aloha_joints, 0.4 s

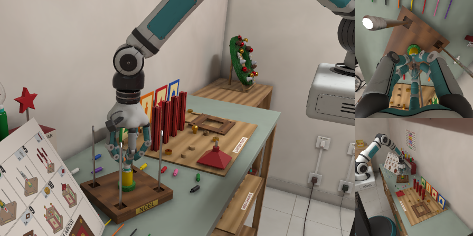R joints -30 51 88 0 40 75, 572 302 124, 0 0 -100, 71 -70 0, 26, tips 0 -21 147, 19 -10 146, 16 15 146, -10 19 146, -21 -4 146. Torso joints 805. Base. Camera 145 988 526, 37 -87 -34, -91 -41 6
[-0.530, 0.898, 1.544, 0.004, 0.693, 1.307, 0.17, 0.000, -0.021, 0.147, 0.019, -0.010, 0.146, 0.016, 0.015, 0.146, -0.010, 0.019, 0.146, -0.021, -0.004, 0.146, 0.805, 0.000, 0.000, 0.000]

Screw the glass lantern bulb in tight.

[-0.531, 0.900, 1.541, 0.000, 0.698, 2.167, 0.07, 0.000, -0.012, 0.142, 0.012, 0.003, 0.140, 0.003, 0.011, 0.141, -0.011, 0.004, 0.140, -0.008, -0.009, 0.140, 0.805, 0.000, 0.000, 0.000]
